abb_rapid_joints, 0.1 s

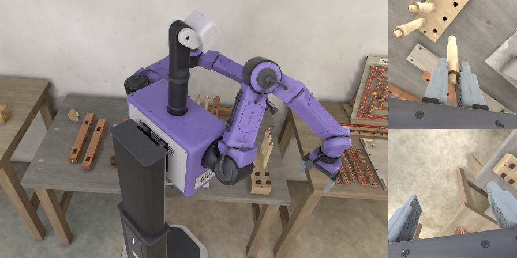R joints 161 -14 -40 126 47 -60 -40, 353 -414 390, 0 0 -100, 0 100 0, 94. L joints 100 10 74 80 75 92 -66, 514 -24 295, 0 -1 -100, -97 26 0, 17. Torso joints 830. Base. Camera -478 -581 1276, 52 49 -69, 73 -68 7
T_ROB_R: MoveAbsJ [160.6,-14.5,-40.0,126.3,46.5,-60.2,-40.1], vmax, fine, tool0;
T_ROB_R: g_MoveTo 94.0;
T_ROB_L: MoveAbsJ [100.1,9.9,73.7,79.5,75.1,92.4,-65.9], vmax, fine, tool0;
T_ROB_L: g_MoveTo 17.5;
Set_torso [830.2];
Set_base [0.0,0.0,0.0];

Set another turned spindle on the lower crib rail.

T_ROB_R: MoveAbsJ [160.6,-14.5,-40.0,126.3,46.5,-60.1,-40.1], vmax, fine, tool0;
T_ROB_L: MoveAbsJ [103.8,21.8,72.1,86.6,75.9,93.9,-71.9], vmax, fine, tool0;
T_ROB_L: g_MoveTo 0.4;
Set_base [-0.1,0.0,0.0];
